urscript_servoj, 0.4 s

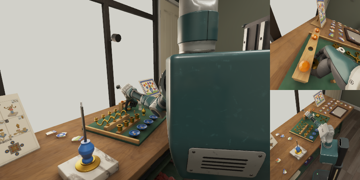R joints 15 54 27 60 4 -76 84, 388 -794 28, 32 -16 -94, -45 -89 -1, 25, tips 15 18 124, 15 73 125, 6 44 66, -10 40 59, -21 40 53. Torso joints 636. Base. Camera 122 326 399, 18 -97 -19, -98 -17 -4
servoj([0.2649, 0.9414, 0.4652, 1.0448, 0.0741, -1.3256, 1.4643])
rq_move(188)
set_thumb([0.015, 0.018, 0.124])
set_index([0.015, 0.073, 0.125])
set_middle([0.006, 0.044, 0.066])
set_ring([-0.010, 0.040, 0.059])
set_little([-0.021, 0.040, 0.053])
set_torso([0.636])
set_base([0.000, 0.000, 0.0000])

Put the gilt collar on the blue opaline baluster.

servoj([0.0526, 0.9190, 0.6238, 1.4112, 0.1400, -1.5416, 1.4436])
rq_move(227)
set_thumb([0.016, 0.038, 0.120])
set_index([0.017, 0.053, 0.120])
set_middle([0.006, 0.045, 0.062])
set_ring([-0.011, 0.041, 0.057])
set_little([-0.021, 0.042, 0.052])
set_torso([0.635])
set_base([0.000, 0.000, -0.0001])
